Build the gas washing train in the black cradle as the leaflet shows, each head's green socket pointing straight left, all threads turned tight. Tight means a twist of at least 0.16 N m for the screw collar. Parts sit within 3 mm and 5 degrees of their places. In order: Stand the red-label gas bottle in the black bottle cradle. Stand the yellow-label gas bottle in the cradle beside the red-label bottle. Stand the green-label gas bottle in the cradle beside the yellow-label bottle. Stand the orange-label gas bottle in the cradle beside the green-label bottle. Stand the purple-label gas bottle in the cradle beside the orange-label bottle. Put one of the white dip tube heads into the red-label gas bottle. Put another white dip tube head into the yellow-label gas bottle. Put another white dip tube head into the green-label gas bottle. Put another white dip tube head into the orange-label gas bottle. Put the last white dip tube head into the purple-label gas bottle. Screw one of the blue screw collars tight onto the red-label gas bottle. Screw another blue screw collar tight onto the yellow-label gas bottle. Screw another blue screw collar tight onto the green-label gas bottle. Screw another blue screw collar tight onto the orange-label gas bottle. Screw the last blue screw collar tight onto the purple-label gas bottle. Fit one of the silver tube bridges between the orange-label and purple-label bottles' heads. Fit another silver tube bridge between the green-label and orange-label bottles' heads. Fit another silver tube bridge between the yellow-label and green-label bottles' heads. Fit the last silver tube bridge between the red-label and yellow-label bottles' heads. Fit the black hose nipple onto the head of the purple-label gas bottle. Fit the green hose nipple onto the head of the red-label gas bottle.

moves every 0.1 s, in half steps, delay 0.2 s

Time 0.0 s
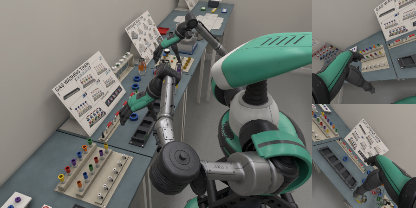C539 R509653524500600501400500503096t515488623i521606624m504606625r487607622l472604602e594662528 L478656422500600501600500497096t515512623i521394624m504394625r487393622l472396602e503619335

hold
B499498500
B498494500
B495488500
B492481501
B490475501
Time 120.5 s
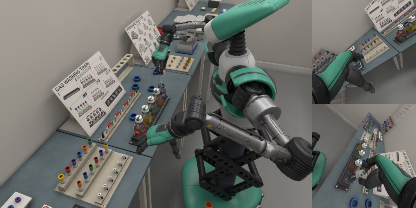C539 R503682543498600500460499408023t515528624i524566625m506565625r490542556l478542551e577643616 L496656381500600500593500464096t515512623i521394624m504394625r487393622l472396602e592644360

R498554499500478502500
R500546502
R500534500500490500500
R500518500502460500500
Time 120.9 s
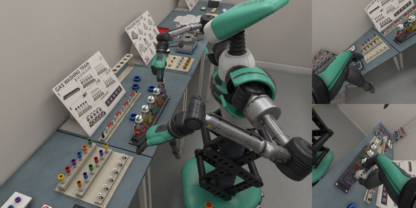C539 R503693543498600500479499402023t515528624i524566625m506565625r490542556l478542551e573642616 L496656381500600500593500464096t515512623i521394624m504394625r487393622l472396602e592644360

R500506500502428500500t501511498i499495499m500495499
R498500500500440500500t500504500i500498500m500498500
R498500500500472500500t500499500i500501500m500501500
Rt500499500i500501500m500501500
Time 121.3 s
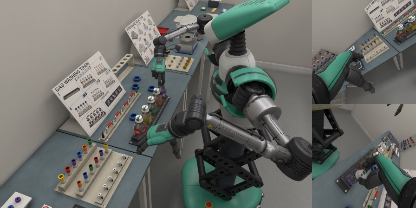C539 R503696543498600499510500401023t515528624i524566625m506565625r490542556l478542551e565640614 L496656380500600500593500464096t515512623i521394624m504394625r487393622l472396602e592644360

R502502501t500498500i500502500m500502500
Rt500498500i500502500m500502500
Rt500494500i500505500m500507500r500499501l500499501
Ri500506500m500508500r501497503l501498503
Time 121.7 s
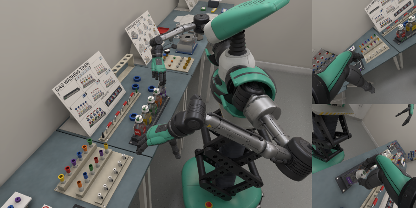C539 R503697543498600499516500401027t515525624i524568625m506568626r490542556l478542551e564640614 L496656381500600500593500464096t515512623i521394624m504394625r487393622l472396602e592644360

Rm500506500r500498506l501498505
Rm500502500
Rt500499500r500500503
Rr500500502l500500502
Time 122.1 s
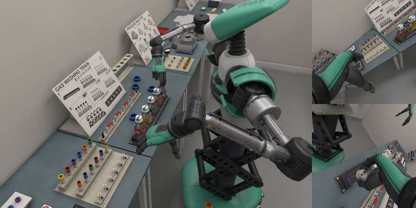C539 R502697543498600500515500401039t515520624i524574625m506575626r490540560l479539555e564640614 L496656381500600500593500464096t515512623i521394624m504394625r487393622l472396602e592644360

Rr500500502
Rr500500502l500500502
Rr500500502
Rr500500502l501500502
R500488500r500500502
R500466500e500488502
R500450500e504486501
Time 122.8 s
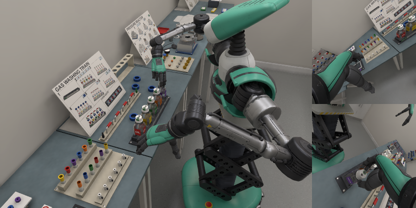C539 R502697543498600500515500401040t515520624i524574625m506575626r490540565l479539559e564640614 L496656381500600500593500464096t515512623i521394624m504394625r487393622l472396602e592644360

R502450500e502488500
R502464500
hold
hold
